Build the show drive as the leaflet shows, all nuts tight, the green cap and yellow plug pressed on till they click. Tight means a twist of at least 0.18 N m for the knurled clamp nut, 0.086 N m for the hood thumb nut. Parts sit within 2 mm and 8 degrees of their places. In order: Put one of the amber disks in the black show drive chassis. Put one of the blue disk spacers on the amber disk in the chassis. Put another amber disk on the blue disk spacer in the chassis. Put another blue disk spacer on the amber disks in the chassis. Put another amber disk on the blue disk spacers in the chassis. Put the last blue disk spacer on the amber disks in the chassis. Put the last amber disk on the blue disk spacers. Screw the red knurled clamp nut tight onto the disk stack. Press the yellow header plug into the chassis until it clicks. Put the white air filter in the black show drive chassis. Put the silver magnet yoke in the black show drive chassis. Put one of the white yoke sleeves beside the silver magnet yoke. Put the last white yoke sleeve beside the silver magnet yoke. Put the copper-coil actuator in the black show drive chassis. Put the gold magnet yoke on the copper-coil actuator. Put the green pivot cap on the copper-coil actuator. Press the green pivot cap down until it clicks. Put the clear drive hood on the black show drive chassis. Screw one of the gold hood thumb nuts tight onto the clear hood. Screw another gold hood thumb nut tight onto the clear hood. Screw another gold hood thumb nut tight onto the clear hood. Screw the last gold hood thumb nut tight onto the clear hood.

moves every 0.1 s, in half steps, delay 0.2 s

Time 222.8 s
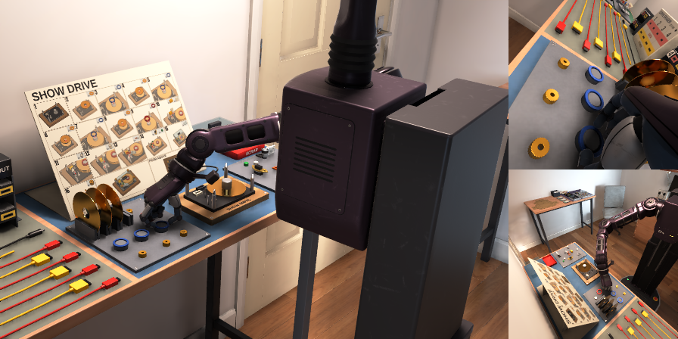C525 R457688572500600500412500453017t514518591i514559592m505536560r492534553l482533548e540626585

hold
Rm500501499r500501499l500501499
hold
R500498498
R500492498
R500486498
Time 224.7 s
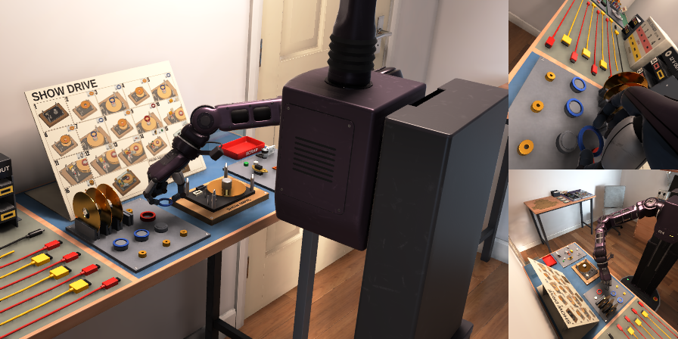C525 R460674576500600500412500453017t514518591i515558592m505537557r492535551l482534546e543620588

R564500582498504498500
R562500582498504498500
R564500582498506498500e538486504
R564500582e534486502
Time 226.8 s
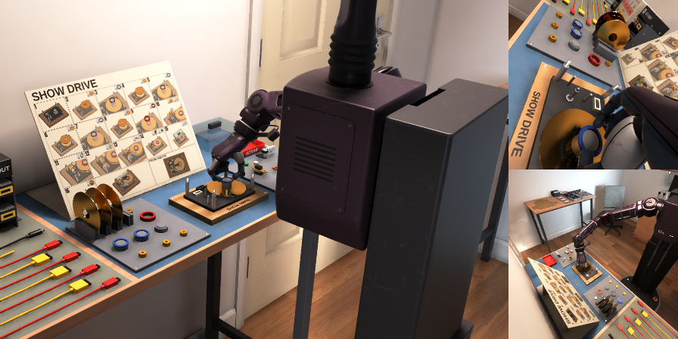C525 R491681617502600497408500461017t514518591i515558592m505537557r492535551l482534546e559618589

R500506498
R500512498
R500516498
R500516498
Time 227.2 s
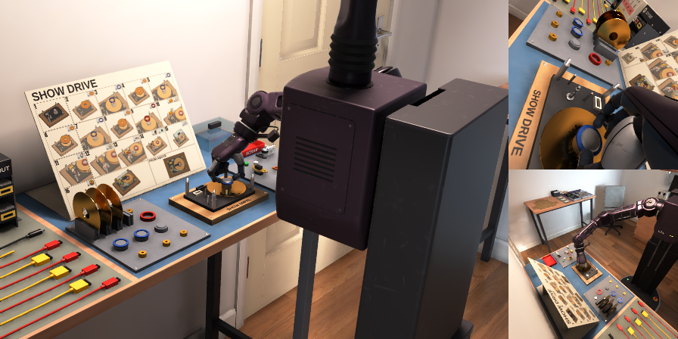C525 R491682617502600497408500461017t514518591i515558592m505537557r492535551l482534546e558619589

hold
hold
R500500498
hold
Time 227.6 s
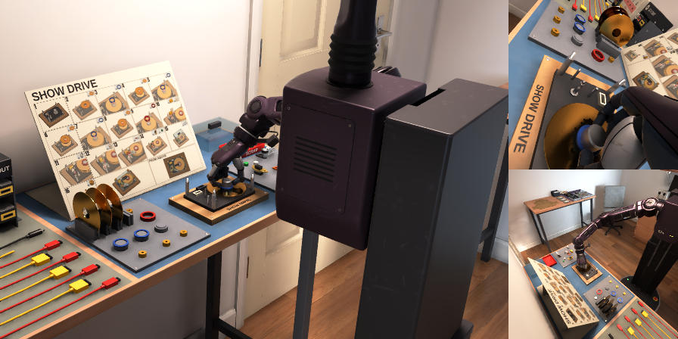C525 R491684617502600497408500461017t514518591i515558592m505537557r492535551l482534546e558620589

hold
Ri500498499
Rt499500500i500499500
Rt500498500i500502500
Rt500495500i500505500
Rt500496500i499507500m500500501r500500501l500500501
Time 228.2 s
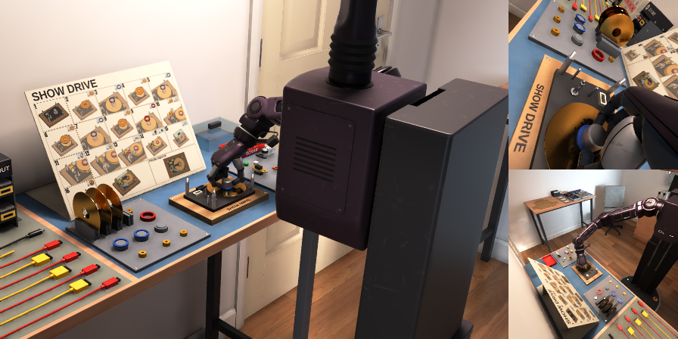C525 R491684617502600497408500461017t513518591i514558592m505537557r492535551l482534546e558620589

Rt500498500i499505500m500499503r500499502l500499502
Rm500499504r500499503l500499503
Rm500500504l501499502
Rm500500502r500500502
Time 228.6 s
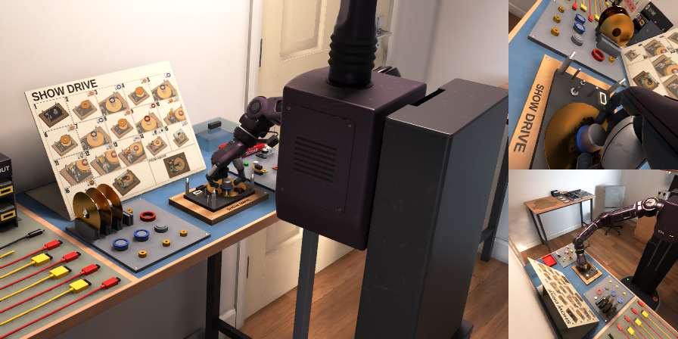C525 R491684617502600497408500461024t513514591i514564592m505537558r492535552l482533547e558620589

R500498498498500500500m500500502l500500501
Rm500500502r500500501
R500500498500500500500
Rm500501502
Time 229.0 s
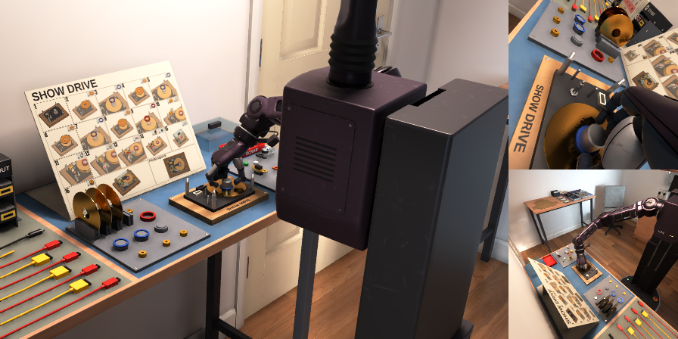C525 R491684617502600496408500461024t513514591i513565592m505536561r492534554l482533549e557620589

R500500496
hold
R500498496
R500488498
R500474498
R498462498
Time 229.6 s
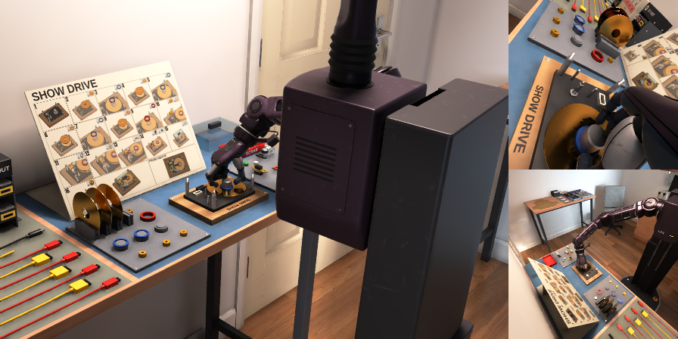C525 R491684617502600496408500461025t513514591i513565592m505537562r492534555l482533549e558620589

R500460498m500500499
R500474498r500500501
Rl501500501
hold
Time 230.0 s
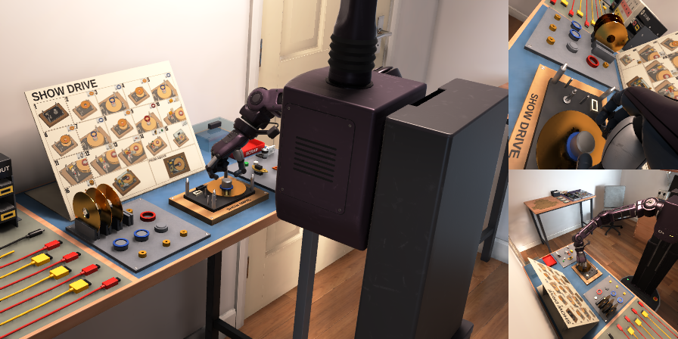C525 R491677617502600496408500461025t513514591i513565592m505537563r492534555l482533549e560617590

hold
Rt500500501i500501501m500499501
R500498496t500497507i500506508m500500510
Rt501488512i502515512m499510528
Rt501480511i504519510m499535539
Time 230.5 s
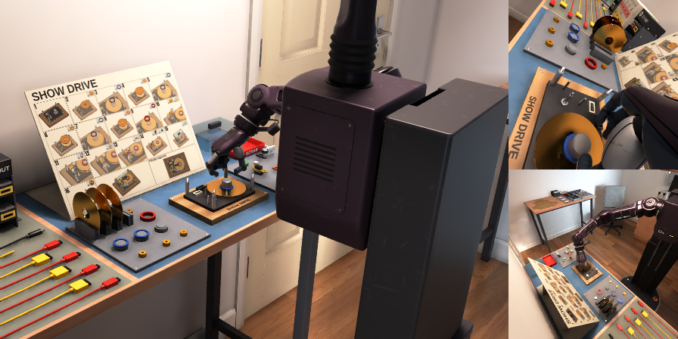C525 R491677617502600496408500461025t513514591i513565592m505537562r492534556l482533550e560617590

Rt501481506i504514505m500547531
Rt499487501i505506501m501541514
R500498498t498494499i503503500m501524502
hold
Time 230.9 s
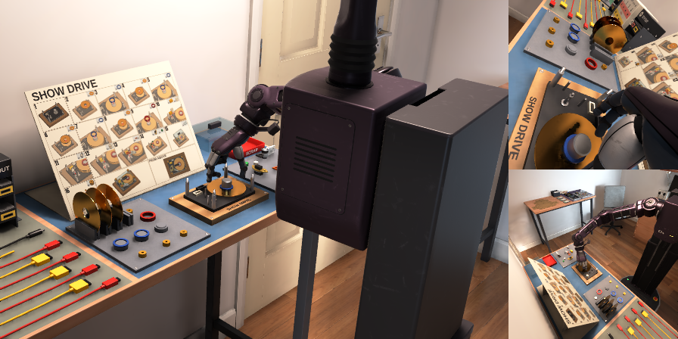C525 R491677617502600496408500461068t514495604i517586605m504566603r492534556l482533550e560617590

hold
hold
hold
hold
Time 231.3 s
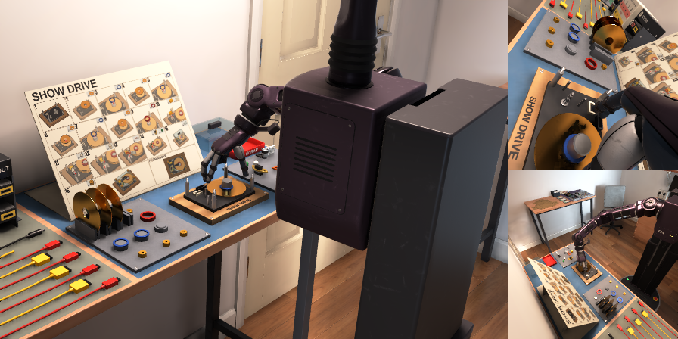C525 R491677617502600496408500461081t513489603i519588605m505590605r492534556l482533550e560617590

R494472492t500516502i500489501m500489500
R482450482502496502500t500517502i500488501m500488500
R456448460508490506500i500489500m500488500e500478508
R430464438512484508500t500510499i501491499m500488500e484490504
R414474426514482510500t500510500i501490500m500488500e468496504
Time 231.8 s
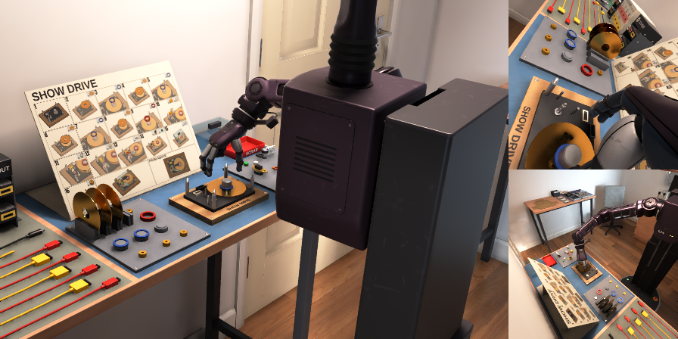C525 R488671615501600497409500459062t513503605i519577606m505579605r492534556l482533550e561615590

R410476424514480510500t500513500i500489500m500488500
R410476424514480512500t500512500i500488500m500488500
R412476426514480512500t500510500i500488500m500488500
R414476424514480512500t500501499i500498499m500498499
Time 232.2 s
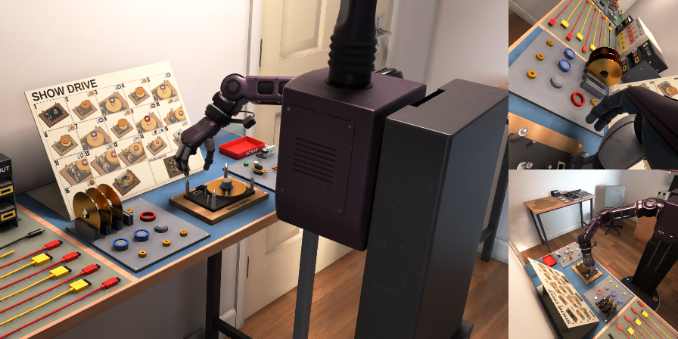C525 R471665601494600507415499448036t512516605i520565606m505565605r492534556l482533550e555613591

R414478424514482510500t501505499i499497499m500497499r500500498l500500498
R412476424514482510500t500501500i500498500r500500499l500500499
R412476424516480510500t500505499i500495500m500496500r500500499l500500499e426492486
R414476426514480512500i500497500r500500498l500501498
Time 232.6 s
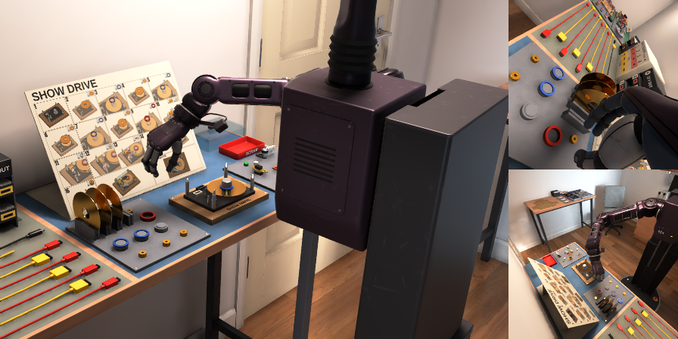C525 R453661587485598515423498437023t513523604i520558605m505558605r492534555l482533549e544614590

R424482432512482510500t500501500i500498500m500497500r500500501l500500501
R444496450510488508500t500501500m501500500r500500501l500500501
R466510468506492504500t500499501m500499501r500500502l500500502
R486512486t500502500i500499500m500499500r499500500
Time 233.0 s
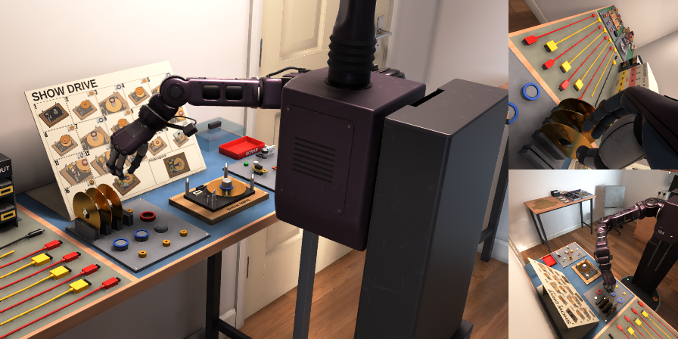C525 R436657573476595521432499427016t513525604i520554605m505554605r492534554l482533549e528614586

Rt500498500i500501500m500501500r500500501
R502498498502500502500t500499500i500500501m501500500
Ri500500501m500500501
Ri500499500m500499500
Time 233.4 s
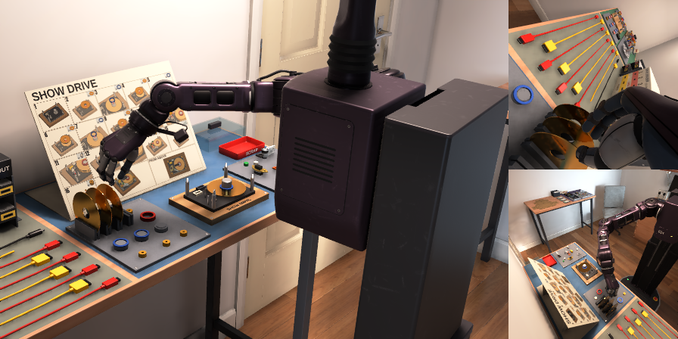C525 R433659571475594522433500425016t513525604i520554605m505554605r492534556l482533550e524615584

hold
R500500498t500501500
R500502498
R496512500
R492524502
R492528502
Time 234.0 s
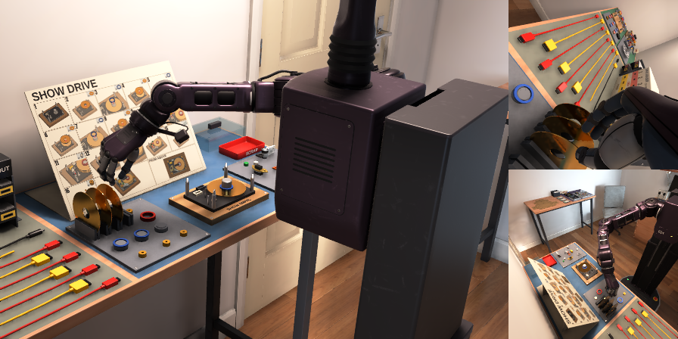C525 R433659571474594523433500425016t513525604i520553605m505553605r492534556l482533550e524615584

R494526502
R494524504
R494522504500500500500
R496514500
